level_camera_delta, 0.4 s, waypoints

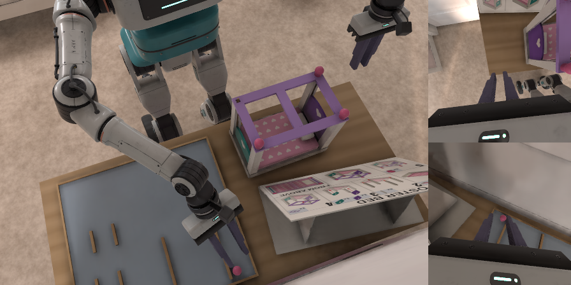R 41 875 80, 38 77 -51, -79 -1 -61, 37. L 389 787 579, 3 99 -10, -94 0 -34, 20. Base. Camera 963, -1 92 40, 100 1 0

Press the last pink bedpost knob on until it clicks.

R496518478496503496500 L500500500 B500500500
